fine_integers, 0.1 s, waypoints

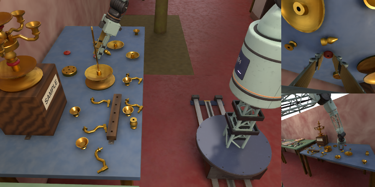R 928 -306 34, 46 21 -86, -42 91 0, 42. Base. Camera 595 912 784, 3 -74 -67, -100 -4 0
92788,-30587,3387,-5579,25605,1469,4180,0,0,0

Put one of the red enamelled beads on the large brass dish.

92475,-29578,7914,-5625,25599,1508,3216,1,-60,1
